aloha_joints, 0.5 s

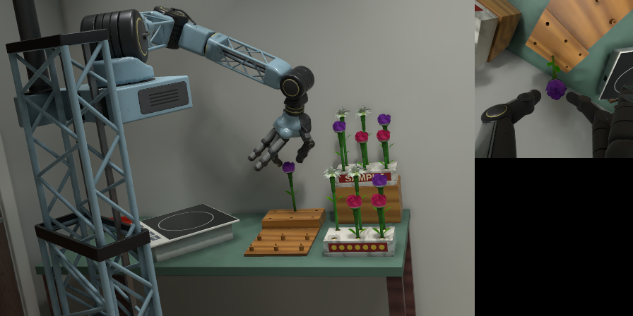R joints -44 86 -63 114 -68 -83 -52, 657 56 219, 13 38 -91, -92 39 3, 47, tips 0 -37 176, 30 122 159, 0 34 179, -30 120 161. Torso joints 846. Camera -715 -1321 666, 63 75 -21, 74 -66 -13
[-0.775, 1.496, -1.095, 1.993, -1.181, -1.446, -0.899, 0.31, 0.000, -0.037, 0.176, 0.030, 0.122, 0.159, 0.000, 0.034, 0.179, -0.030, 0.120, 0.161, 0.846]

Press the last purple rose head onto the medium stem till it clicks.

[-0.781, 1.485, -1.117, 1.996, -1.207, -1.464, -0.882, 0.07, 0.000, -0.016, 0.176, 0.030, 0.125, 0.157, 0.000, 0.018, 0.179, -0.030, 0.124, 0.157, 0.846]
